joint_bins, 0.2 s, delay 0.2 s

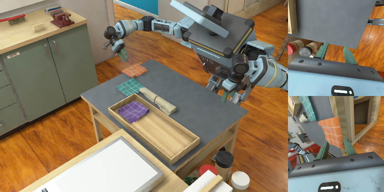R joints 109 81 -72 78 134 -95 0, 461 -474 908, 0 73 -68, 0 -68 -73, 47. L joints 140 69 -77 112 -66 106 -41, 432 330 1011, -1 -17 -98, -100 1 0, 49. Torso joints 307. Base. Camera 1406 921 1890, -48 -62 -62, -76 65 -6

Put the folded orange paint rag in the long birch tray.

116 123 126 111 151 122 112 108 128 128 128 128 128 128 128 114 128 128 128 128
